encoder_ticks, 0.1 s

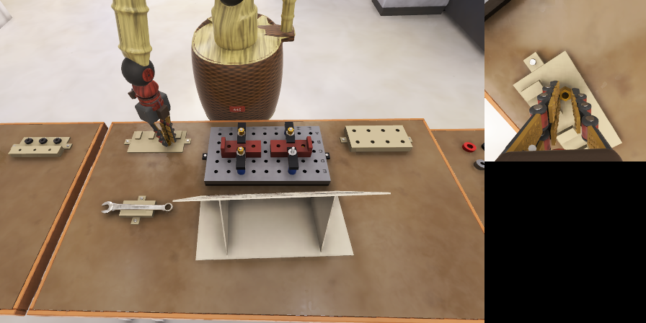R joints 36 11 46 106 0 17 -95, 370 -242 35, 0 0 -100, 87 -50 0, 16. Torso joints 320. Base. Camera 958 61 709, -59 -4 -81, -2 100 -4
2452,2176,2570,3254,2043,2237,966,16,320,0,0,2048

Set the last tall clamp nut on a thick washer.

2453,2162,2562,3263,2043,2252,959,11,320,0,0,2048
